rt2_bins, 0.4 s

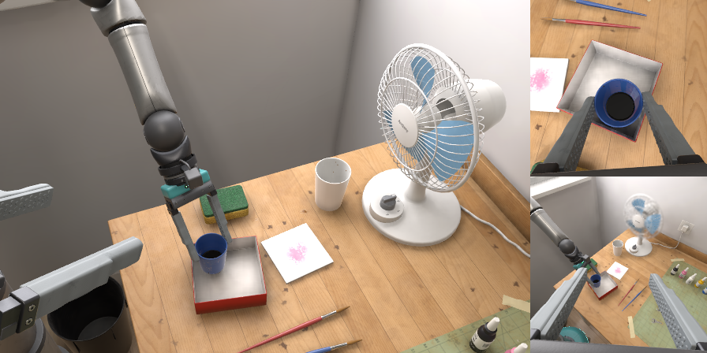R 382 -38 563, 11 84 -53, 99 -15 -4, 80. L 301 267 81, 49 -30 -82, -52 -86 1, 59. Camera 597 -198 875, -25 62 -74, 92 40 2

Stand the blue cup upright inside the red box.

0 128 128 128 128 128 128 0 128 128 116 128 128 128 85
